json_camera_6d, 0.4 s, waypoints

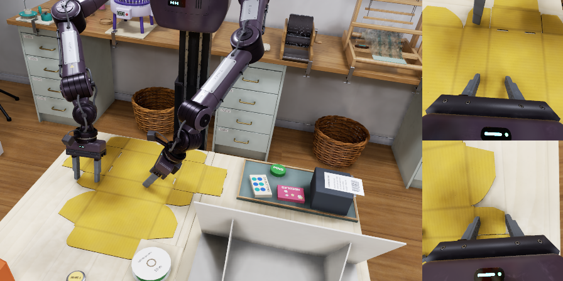R -390 114 1158, -7 95 29, -98 -12 15, 57. L -194 117 1178, -61 58 54, 20 -55 81, 56. Base. Camera 804, 8 -82 -57
{"right": {"position": [-0.390, 0.114, 1.158], "rotation": [-0.178, 0.278, -0.944, -0.982, -0.118, 0.150], "gripper": 0.057}, "left": {"position": [-0.194, 0.117, 1.178], "rotation": [-0.770, -0.599, -0.219, 0.197, -0.550, 0.812], "gripper": 0.056}, "base": [0.000, 0.000, 0.000]}

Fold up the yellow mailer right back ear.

{"right": {"position": [-0.383, 0.101, 1.146], "rotation": [-0.185, 0.271, -0.945, -0.982, -0.078, 0.170], "gripper": 0.056}, "left": {"position": [-0.194, 0.126, 1.191], "rotation": [-0.780, -0.588, -0.212, 0.197, -0.553, 0.809], "gripper": 0.056}, "base": [0.000, 0.000, 0.000]}
